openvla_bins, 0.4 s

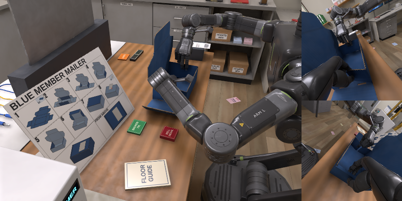R 178 -176 1191, 1 79 62, -36 58 -73, 11, tips 15 37 123, 24 62 126, 7 63 124, -10 41 62, -22 40 56. L 106 -26 1035, 24 65 72, -10 75 -65, 0, tips 10 -46 123, 16 -56 126, 7 -45 62, -11 -42 56, -22 -42 51. Base. Camera 637, 0 -81 -59

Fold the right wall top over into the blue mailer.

128 140 137 132 129 127 0 128 131 127 128 126 127 128 126 128 128 129 127 128 128 128 128 128 128 128 128 128 0 128 128 128 128 128 128 128 128 128 128 128 128 128 128 128 128 128 128
